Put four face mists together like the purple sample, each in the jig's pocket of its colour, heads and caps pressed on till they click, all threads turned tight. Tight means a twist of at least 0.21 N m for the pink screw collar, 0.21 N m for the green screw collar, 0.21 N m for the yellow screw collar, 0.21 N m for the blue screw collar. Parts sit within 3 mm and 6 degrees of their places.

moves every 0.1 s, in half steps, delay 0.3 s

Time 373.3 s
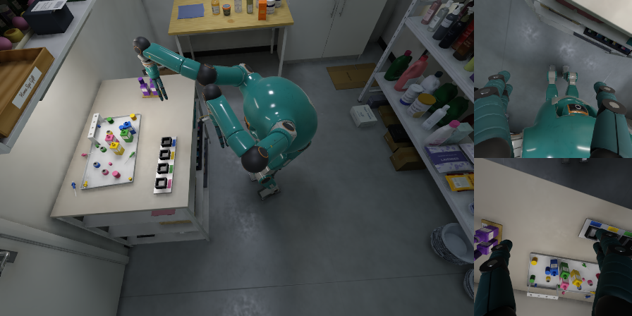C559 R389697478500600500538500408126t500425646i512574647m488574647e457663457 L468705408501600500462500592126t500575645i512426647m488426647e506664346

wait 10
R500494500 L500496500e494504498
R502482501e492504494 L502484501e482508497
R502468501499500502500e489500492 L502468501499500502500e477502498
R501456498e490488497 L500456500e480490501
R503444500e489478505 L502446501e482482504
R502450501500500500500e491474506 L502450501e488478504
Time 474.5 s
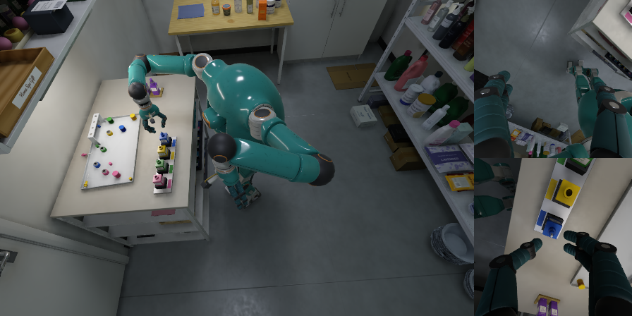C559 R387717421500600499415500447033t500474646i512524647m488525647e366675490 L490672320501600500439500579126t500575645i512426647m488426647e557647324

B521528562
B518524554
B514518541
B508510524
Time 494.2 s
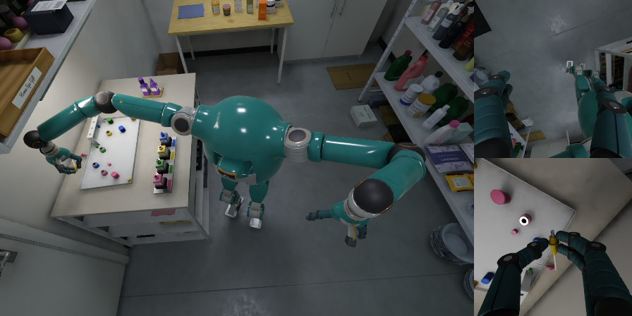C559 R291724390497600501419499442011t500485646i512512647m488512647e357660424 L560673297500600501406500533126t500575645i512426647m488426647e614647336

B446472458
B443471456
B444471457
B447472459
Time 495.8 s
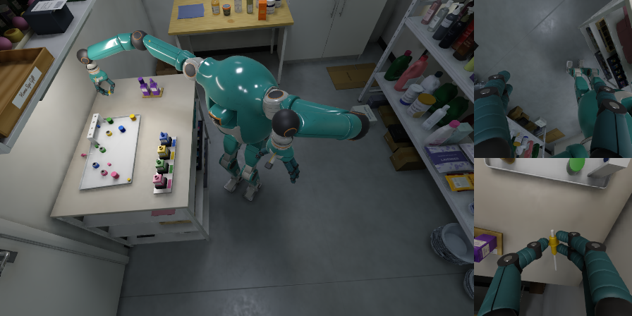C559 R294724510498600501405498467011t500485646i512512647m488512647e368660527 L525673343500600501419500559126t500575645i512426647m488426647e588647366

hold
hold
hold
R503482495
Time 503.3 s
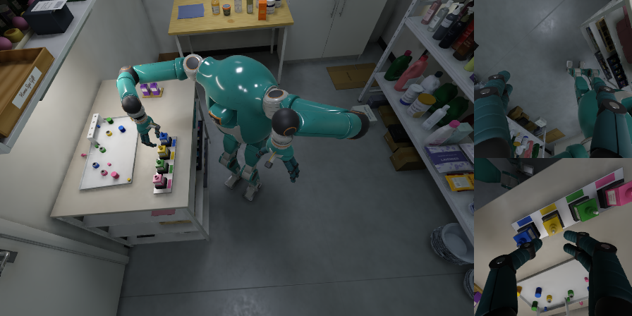C559 R387716411500600500468500405033t500474646i512525647m488524647e358675477 L525673343500600501419500559126t500575645i512426647m488426647e588647366

B501500501
B504501508
B509503521
B515506537
B521508550
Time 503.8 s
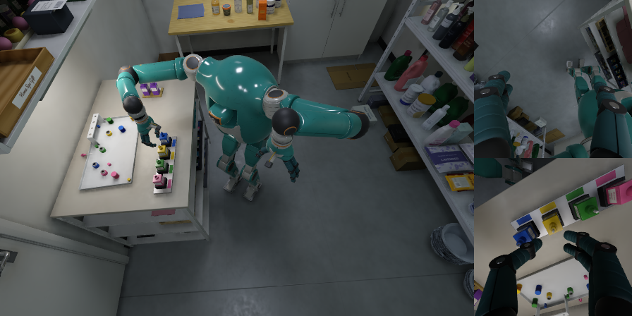C559 R387716408500600500470500405033t500474646i512525647m488524647e357675475 L527673344500600501418500558126t500575645i512426647m488426647e588647367

B525510560
R501500498 B528511567
B529511571
B529511571
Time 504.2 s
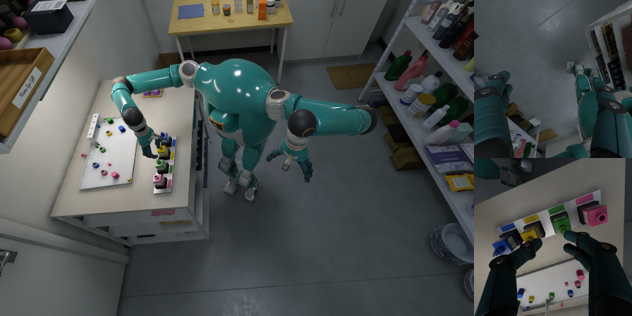C559 R395716382500600500485500401033t500474646i512525647m488524647e355675448 L543673340500600501410500544126t500575645i512426647m488426647e599647372

B527511567
B524510559
B520508550
B515505536
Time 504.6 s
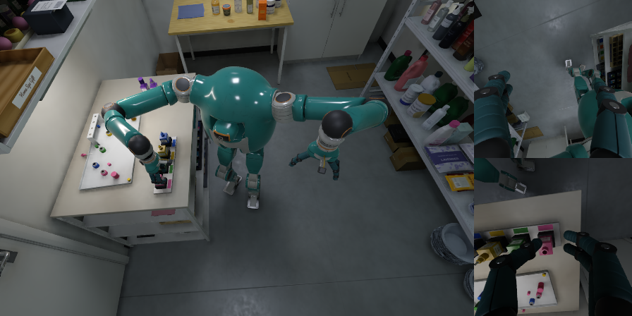C559 R411716350500600500506500400033t500474646i512525647m488524647e358675406 L565673340500600501403500524126t500575645i512426647m488426647e613647384

B509503521
hold
hold
hold
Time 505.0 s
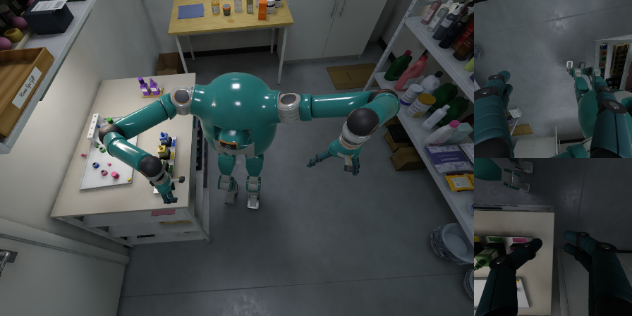C559 R421716337500600500516500401033t500474646i512525647m488524647e364675383 L575673342500600501401500515126t500575645i512426647m488426647e619647391

R500500500
hold
hold
hold
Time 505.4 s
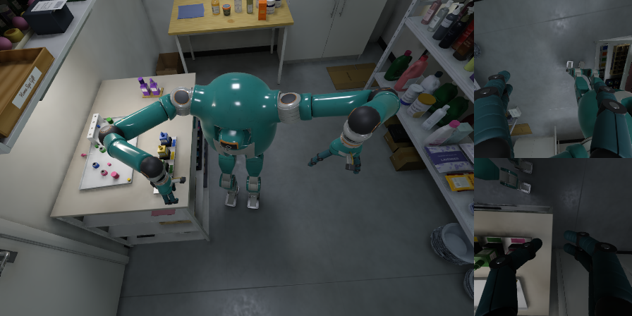C559 R420716338500600500515500401033t500474646i512525647m488524647e364675383 L575673343500600501401500515126t500575645i512426647m488426647e619647392

hold
R485492504
R464488506
R435496513500502500500
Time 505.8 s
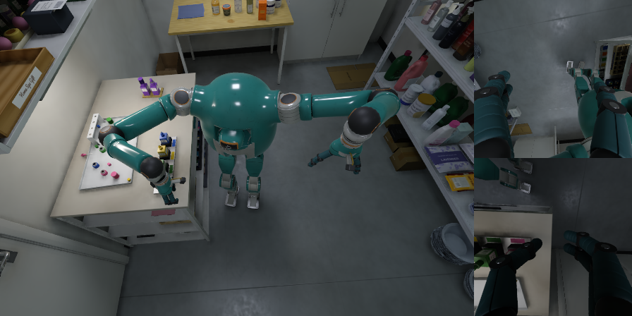C559 R420716338500600500516500401033t500474646i512525647m488524647e364675383 L575673342500600501401500515126t500575645i512426647m488426647e619647391

R411506518
R389514522499504502500
R376518522
R372520525500504503500
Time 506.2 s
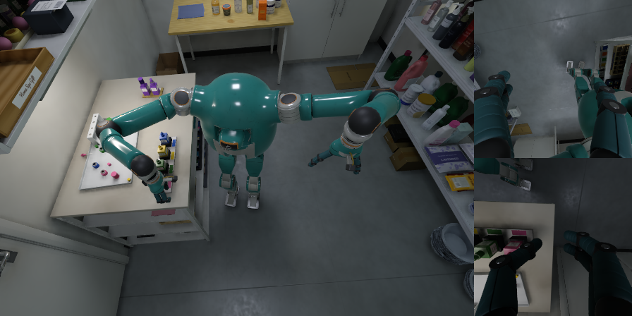C559 R407715340500600500515500401033t500474646i512525647m488524647e358673393 L575673342500600501401500515126t500575645i512426647m488426647e619647391

R368522527499506504500
R373520527498506503500
R372520532498506503500
R374522536499506504500
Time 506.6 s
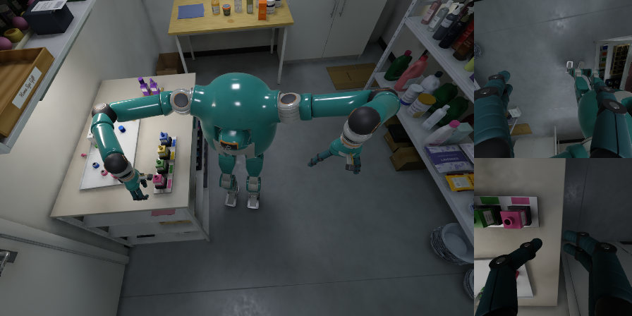C559 R380720346498600500511500401033t500474646i512525647m488524647e351668413 L575673342500600501401500515126t500575645i512426647m488426647e619647391

R375522541499506504500
R378522548499506504500
R380520555499506504500
R384520560499506504500
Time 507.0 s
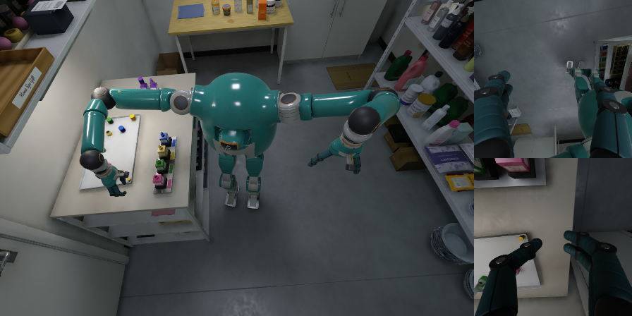C559 R352724353496600499507500400033t500474646i512525647m488524647e350660428 L575673342500600501401500515126t500575645i512426647m488426647e619647391

R387520567499506504500
R389522573499506504500
R394522577499506504500
R399520580500506503500
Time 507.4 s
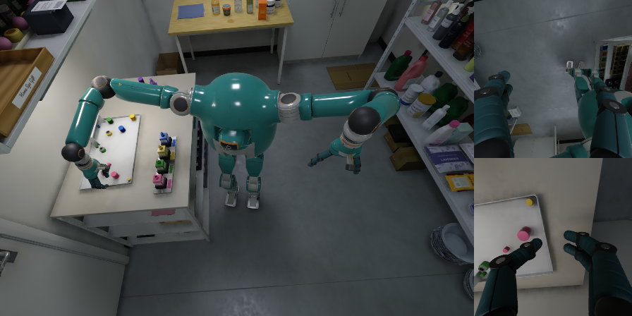C559 R323729368494600499502499400033t500474646i512525647m488524647e352653435 L575673342500600501401500515126t500575645i512426647m488426647e619647391

R400520586500504503500
R402520590499504504500
R405520592499504504500
R408520592500504503500
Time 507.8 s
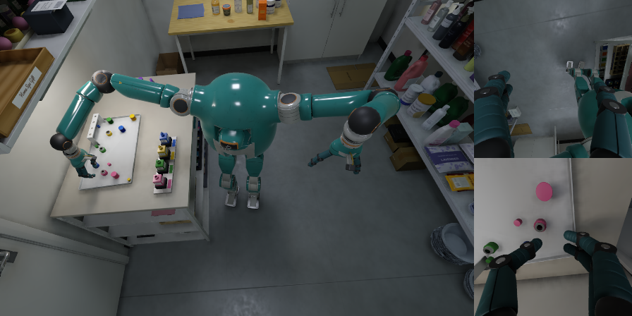C559 R304733384493600499498499400033t500474646i512525647m488524647e353651438 L575673342500600501401500515126t500575645i512426647m488426647e619647391

R408522592500504503500
R414522584500504503500
R425524574500504503500
R449526552500502503500e489560475
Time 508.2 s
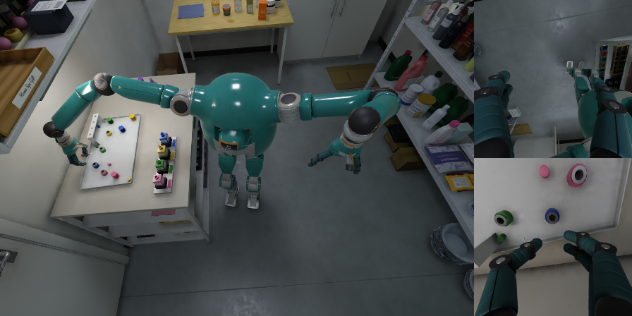C559 R281739406491600499495498400033t500474646i512525647m488524647e351657437 L575673342500600501401500515126t500575645i512426647m488426647e619647391

R469526530
R485514511
R495508507
hold
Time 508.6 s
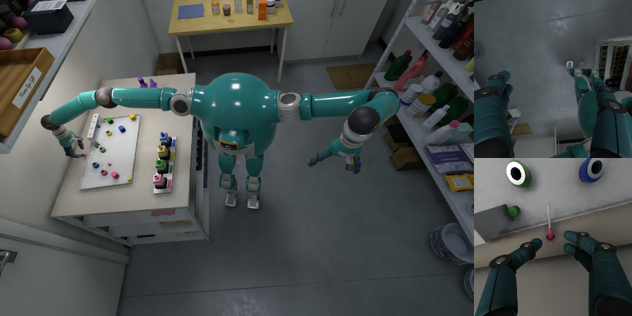C559 R271743415490599498493497400033t500474646i512525647m488524647e348671432 L574673342500600501401500515126t500575645i512426647m488426647e619647392

hold
hold
R502516501502502501500t500502500i500498500m500499500
R502532504t500506498i500496499m500496499
R502538504500502500500t500502500i500499500m500499500
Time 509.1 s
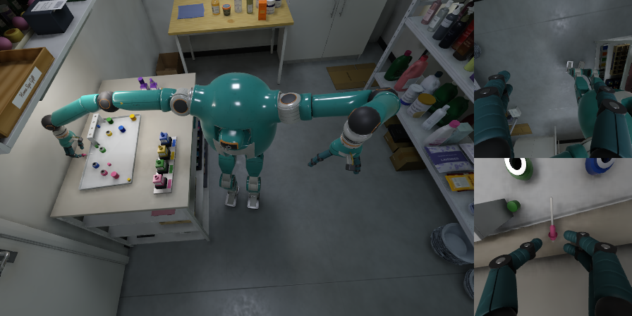C559 R270744416490599499493498400033t500474646i512525647m488524647e348673431 L575673342500600501401500515126t500575645i512426647m488426647e619647391

R500532500t500504499i500497499m500496499
R500518500t500501500i500498500m500498500
R500506500t500502500
Rt500500501
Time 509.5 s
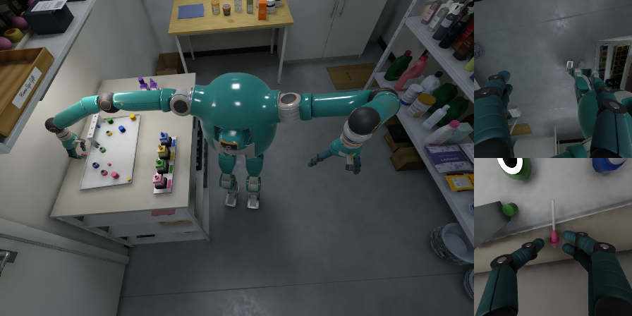C559 R271751416490599499492498400028t500478645i512522646m488522646e348676431 L575673342500600501401500515126t500575645i512426647m488426647e619647391

Rt500502500i500499500m500498500
Rt500503500i500497500m500497500
Rt500505500i500496500m500496500
Ri500496500m500496500
Rt500504500i500496500m500496500
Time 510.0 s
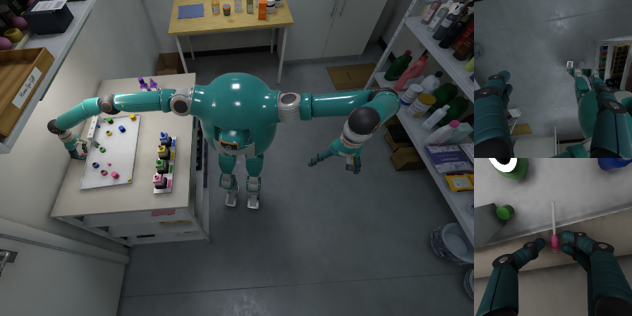C559 R271752416490599499492498400022t500481645i512520646m488519646e348677431 L575673342500600501401500515126t500575645i512426647m488426647e619647391

Rt500505500i500496500m500496500
Ri500496500m500496500
Rt500499500i500496500m500501500
Ri500496500
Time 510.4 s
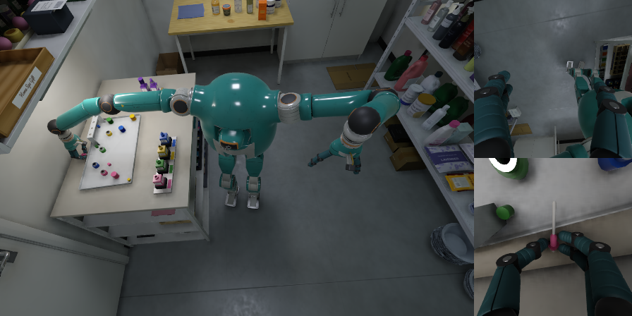C559 R271752416490599499492498400014t500485645i512516646m488515646e348677431 L575673342500600501401500515126t500575645i512426647m488426647e619647391

Ri500495500
Ri500495500
Ri500495500
Ri500495500
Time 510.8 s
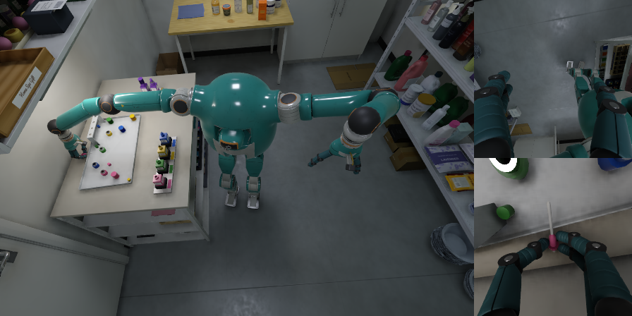C559 R271752416489599499492498400012t500485646i512510646m488516647e348676431 L575673342500600501401500515126t500575645i512426647m488426647e619647391

Rt500504499i500499499m500497499
Rt500507498i500497498m500495499
hold
Rt500506498i500496498m500496499
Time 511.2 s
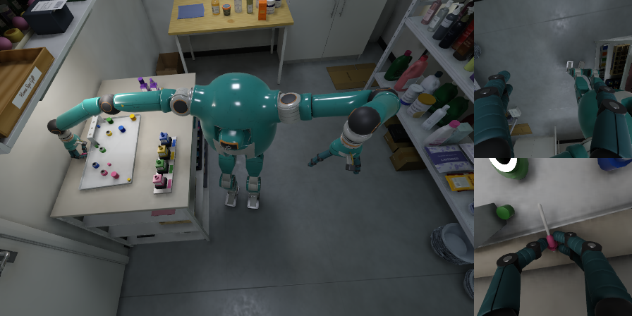C559 R271752416489599499492498400010t500484646i512507647m488516646e348676431 L575673342500600501401500515126t500575645i512426647m488426647e619647391

Rt500505498m500497499
Rt500503499
Rm500498499
R500496500i500497499
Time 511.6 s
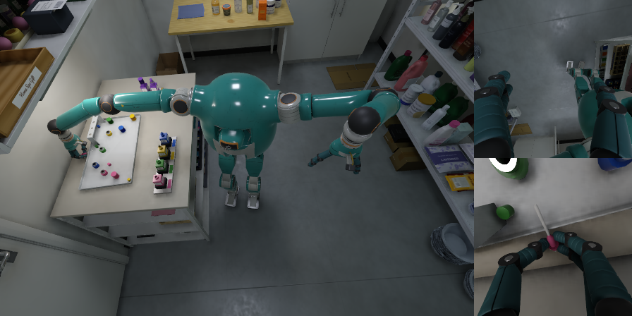C559 R271752416490599499492498400007t500487645i512508646m488514646e348677431 L575673342500600501401500515126t500575645i512426647m488426647e619647391

R500476500
R500452500
R502426501500498500500
R504410505500494500500
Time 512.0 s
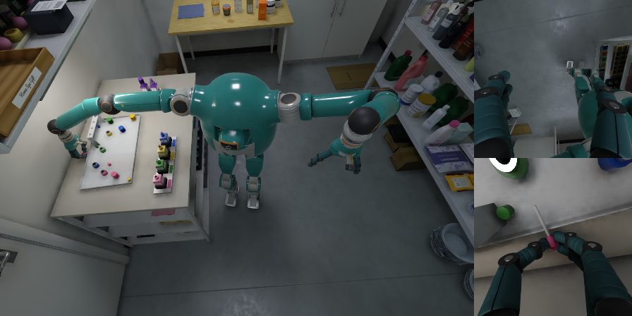C559 R271751416490599499492498400008t500486645i512507646m488514646e348675432 L575673342500600501401500515126t500575645i512426647m488426647e619647391

R509416521499488502500
R518434540497480500500
R530460565498472499500
R539480584497464500500
